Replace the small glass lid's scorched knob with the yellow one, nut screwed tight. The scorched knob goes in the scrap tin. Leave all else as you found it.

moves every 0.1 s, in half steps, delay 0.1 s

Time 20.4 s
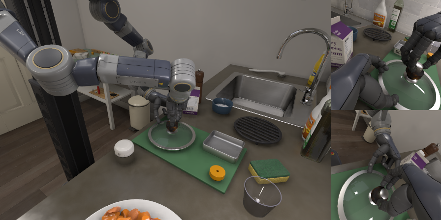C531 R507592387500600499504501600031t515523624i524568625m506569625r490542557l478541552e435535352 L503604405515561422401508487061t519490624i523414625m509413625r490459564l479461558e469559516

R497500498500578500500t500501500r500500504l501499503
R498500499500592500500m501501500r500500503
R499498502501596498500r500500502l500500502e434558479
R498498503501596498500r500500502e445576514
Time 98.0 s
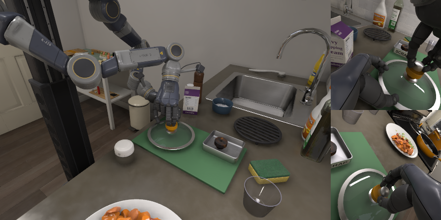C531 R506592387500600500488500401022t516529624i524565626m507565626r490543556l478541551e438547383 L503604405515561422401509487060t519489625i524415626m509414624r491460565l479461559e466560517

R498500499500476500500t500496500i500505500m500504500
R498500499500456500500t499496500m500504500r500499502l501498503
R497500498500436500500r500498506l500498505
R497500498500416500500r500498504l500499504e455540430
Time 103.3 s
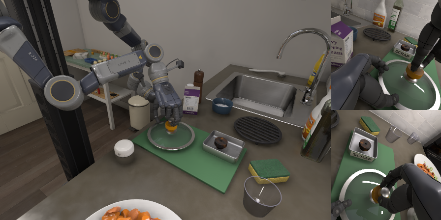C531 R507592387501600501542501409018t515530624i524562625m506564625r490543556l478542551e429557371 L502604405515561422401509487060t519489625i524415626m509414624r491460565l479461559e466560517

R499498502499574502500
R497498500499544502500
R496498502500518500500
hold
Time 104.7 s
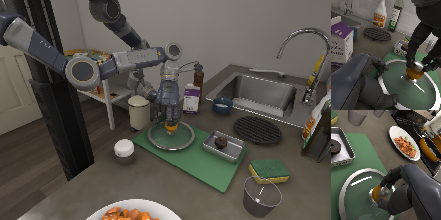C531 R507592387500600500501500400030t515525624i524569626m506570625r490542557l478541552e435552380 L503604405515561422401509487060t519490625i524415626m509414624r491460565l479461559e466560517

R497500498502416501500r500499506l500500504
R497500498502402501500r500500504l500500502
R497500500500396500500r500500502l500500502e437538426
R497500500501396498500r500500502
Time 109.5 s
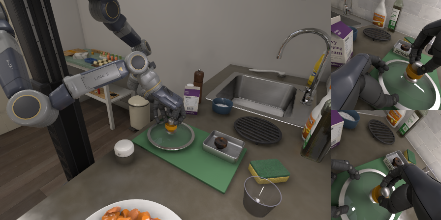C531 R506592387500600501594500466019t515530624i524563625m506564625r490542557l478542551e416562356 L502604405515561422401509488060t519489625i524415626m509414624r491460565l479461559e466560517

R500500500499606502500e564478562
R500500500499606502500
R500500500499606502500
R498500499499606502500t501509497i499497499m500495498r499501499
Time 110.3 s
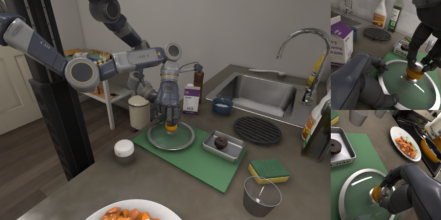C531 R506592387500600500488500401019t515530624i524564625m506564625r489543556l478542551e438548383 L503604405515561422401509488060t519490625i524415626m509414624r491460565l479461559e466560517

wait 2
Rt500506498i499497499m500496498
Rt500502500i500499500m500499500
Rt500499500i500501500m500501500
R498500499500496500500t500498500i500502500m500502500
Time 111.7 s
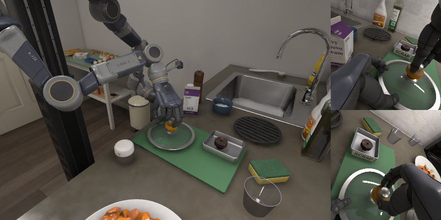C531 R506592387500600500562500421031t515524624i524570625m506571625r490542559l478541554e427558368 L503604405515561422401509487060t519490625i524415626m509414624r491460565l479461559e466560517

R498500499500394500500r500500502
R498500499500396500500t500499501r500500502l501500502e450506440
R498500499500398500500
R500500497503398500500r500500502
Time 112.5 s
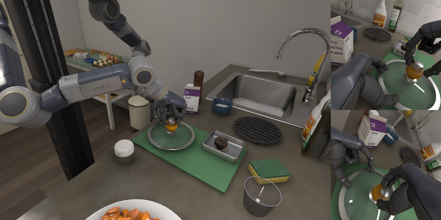C531 R506592387500600499581501558032t515523625i524570625m506570625r490542564l478540558e414557346 L503604405516561422401509487060t519490625i524415626m509414624r491460565l479461559e466560517

R501500498502402501500
R500500500500400500500m501501500r500499501
R499500502501408498500
R499498502501426498500
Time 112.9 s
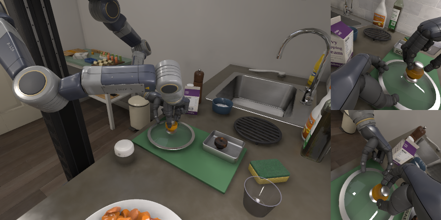C531 R506592386500600500522500598032t515523625i524570625m507570625r490540565l479539559e427546349 L503604405516561422401509487060t519490625i524415626m509414624r491460565l479461559e466560517

R500498500500450500500
R498500499500476500500m499500500
R497500498
hold
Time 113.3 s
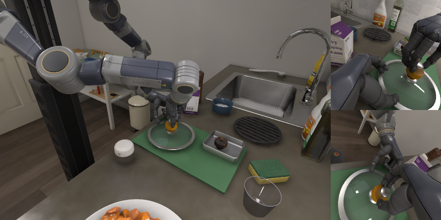C531 R506592386500600501491499600032t515523625i524570625m506571625r490540565l479539559e437537357 L503604405515561422401509487060t519490625i524415626m509414624r491460565l479461559e466560517

Rr500500501
hold
Rt500505499i500497500m500497500
R500498500t500506499i500495500m500496500
Rt500506500m500496500
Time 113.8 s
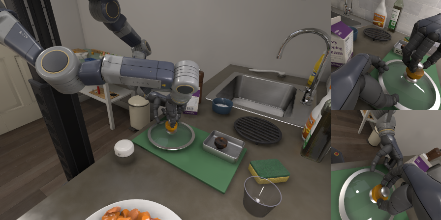C531 R506592386500600500491500600027t515527624i524568625m506568625r490540566l479539559e437537357 L503604405515561422401509487060t519489625i524415626m509414624r491460565l479461559e466560517

Ri500495500m500496500
R498498499497502500500t500503500i500495500m500496500
Rt500504500i499499500m500496500
R498500499500502500500t500502499i499498499m500500499
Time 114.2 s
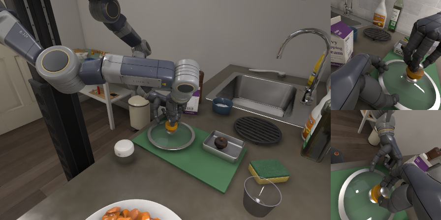C531 R507592386500600499492501600021t515529625i525565626m506565625r490540566l479539559e437537357 L503604405515561422401509487060t519489625i524415626m509414624r491460565l479461559e466560517

Rt501508498i499495499m500497499r500500498l500500499
R498500499500502500500t501513496i499492498m500494498r500500497l500500497
R497498500500512500500i499492498m500494498l501500497
R497500500500524500500t501513496i499491497m500493497r500500497
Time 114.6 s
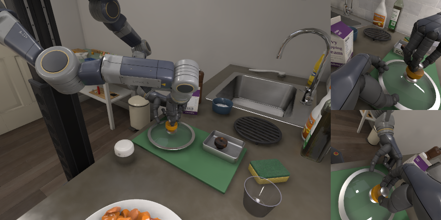C531 R507592386500600499496501600018t515531624i524564626m506564625r490540564l479539557e436538356 L503604405515561422401509487060t519489625i524415626m509414624r491460565l479461559e466560517

R497500498500542500500m500494498r500500497l501501498e460532460
R497500498498562499500l501501498
R496500499498582499500t503514496i498492498r500500497l500500498
R497500500501596498500t503515496m500493497l500500498
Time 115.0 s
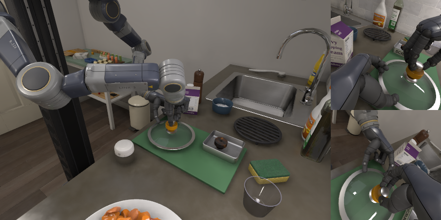C531 R506592386500600499531502595018t514531624i525563625m506564625r490540561l479540555e429544349 L503604405515561422401509487060t519489625i524415626m509414624r491460565l479461559e466560517

R498500503501600498500r500501497l500500498e434560489
R498500503501598498500l500501498
R499500502500596500500r500501498
R499500502500596500500
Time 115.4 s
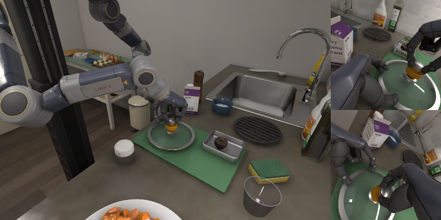C531 R506592386500600499591500542018t514531624i524563626m506564625r490541558l479541552e413558347 L502604405515561422401509487060t519489625i524415626m509414624r491460565l479461559e466560517

R500500503500600500500r500501499l500501499
R500500503500604500500
R500500503500606500500
R502500501498606499500t504515495r499501499
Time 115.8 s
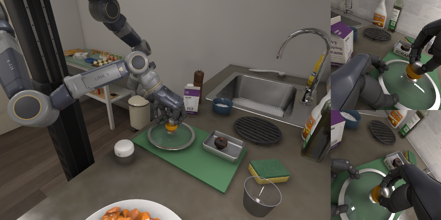C531 R506592387500600501595500468018t514531624i524563626m506564625r490542557l478541551e416563356 L503604405516561422401509487060t519489625i524415626m509414624r491460565l479461559e466560517

R500500500497606500500
R500500500499606502500
R500500500499606502500e570458574
R500500500499606502500
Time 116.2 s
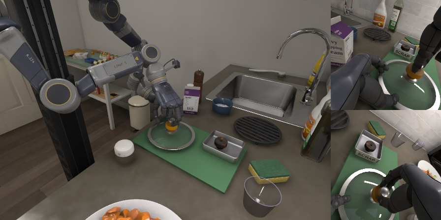C531 R506592387501600500553500415018t515531624i524563626m506564625r490542556l478542551e425560367 L503604405516561422401509487060t519489625i524415626m509414624r491460565l479461559e466560517

R498498499499596502500
R498498499499576502500
R497498500499550502500
R496498499500522500500
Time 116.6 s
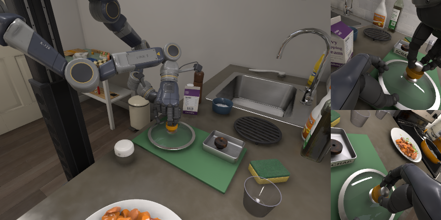C531 R507592387500600499489499401018t515531624i524563626m506564624r489542556l478542551e438548384 L503604405516560422401509487060t519489625i524415626m509413624r491460565l479461559e466561517

Rt503514497i499493498m499495499
hold
Rt502514496
Rm500495498
Rt502510497i499495498m500496498
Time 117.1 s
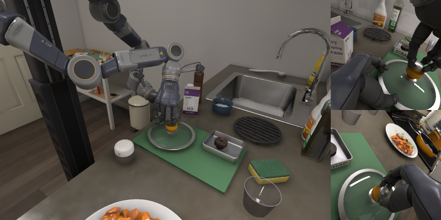C531 R506592387500600499487499401019t515530624i525564625m506564625r489542556l478542551e438548384 L503604405515561422401509487060t519489625i524415626m509413624r491460565l479461559e466560517

Rt501503499i500498499m500499499
Rt500499500i500501500m500501500
Rt500498500i500502500m500502500
R498500499500496500500t500497500i500503500m500503500
R498500499500486500500t500496500i500504500m500504500
R498500499500474500500t500494500i499505500m500504500r500499502l500499504
R497498500500456500500t500496500m500503500r500498506l500499503
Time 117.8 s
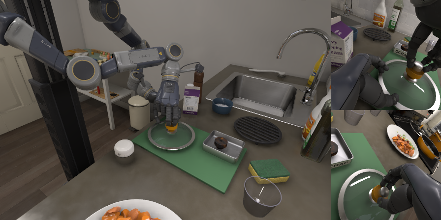C531 R507592387500600499494499400027t515526625i525568625m506568625r489542556l478542551e437550382 L503604405515561422401509487060t519489625i524415626m509414624r491460565l479461559e466560517

R497500500502438501500t500498500r500500505l501498506e468534449
R498500499502418501500m501501500r500499503l501499503
R498500499500402500500r500500502l500500503
R497500500500396500500r500500502l500500502
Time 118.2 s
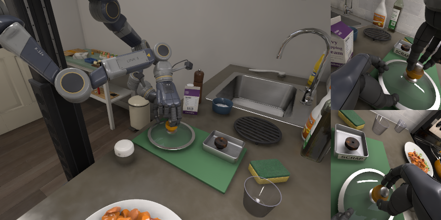C531 R507592387500600500545500411033t515523625i524570625m506570625r490541562l478540557e427559369 L503604405515561422401509487060t519489625i524415626m509414624r491460565l479461559e466560517

R497500500500394500500r500500502e438526429
R498500499500394500500r500500502
R497500498500396500500r500500502l501500501
R498500499502396501500r500500502
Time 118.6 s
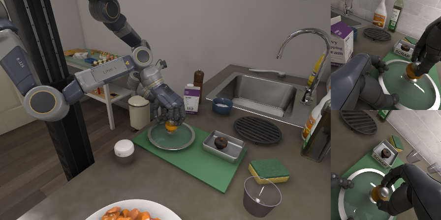C531 R506592387500600499595500469033t515523625i524570625m507570625r490541564l478539558e415563356 L503604405516561422401509487060t519489625i524415626m509414624r491460565l479461559e466560517

R498500499502398501500
R500498497500400500500r500499501e500470456
R500498497502400501500
R501500496502400501500
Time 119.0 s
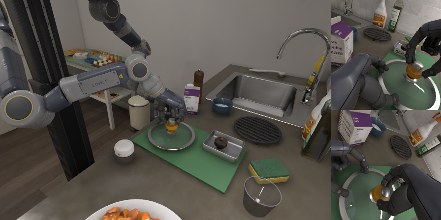C531 R506592387500600498590501544033t515523625i524570625m507570625r490540566l479539559e414558347 L503604405516561422401509487060t519489625i524415626m509414624r491460565l479461559e466560517

R502498497502400501500
R501498498502398501500
R501500498502398501500
R500498500501410498500
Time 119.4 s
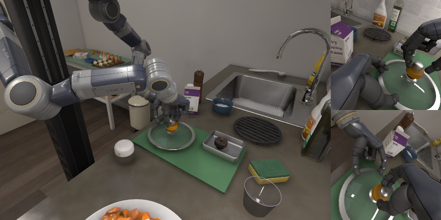C531 R506592386499600499536501593033t515523625i524570625m507570625r490540566l479539559e428546350 L503604405516561422401509487060t519489625i524415626m509414624r491460565l479461559e466560517

R499498502501428498500
R499498502500456500500
R498498499500482500500
hold
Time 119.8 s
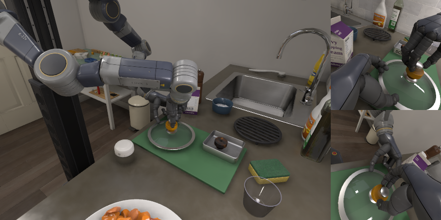C531 R507592387500600500493500600033t515523625i524570625m507570625r490540566l479539559e437538357 L503604405515561422401509487060t519489625i524415626m509414624r491460565l479461559e466560517

hold
Rt500502500i500499500
Rt500506500i500495500m500496500
hold
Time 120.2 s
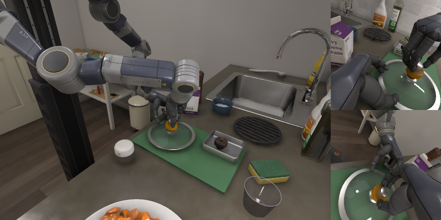C531 R507592386500600500491500600032t515523625i524570625m507570625r490540566l479539559e437537358 L503604405516561422401509487060t519489625i524415626m509414624r491460565l479461559e466560517

R498500499500502500500t500505500i500495500m500496500
Rt500505500i500495500m500495500
Rt500504500i500499500m500498500
R497500498500502500500t500501500i500498500m500499500
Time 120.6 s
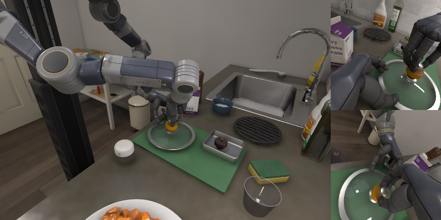C531 R507592386500600500492500600022t515529625i524566626m507566625r490540566l479539559e437537358 L503604405516561422401509487060t519489625i524415626m509414624r491460565l479461559e466560517

Rt501507498i499495499m499497499r500500499
R498500499500504500500t501512496i499492498m499494498r500500497l500500497
R497500500500512500500t501515495i498491497m499492497
R497500500500524500500r500500497l501500497
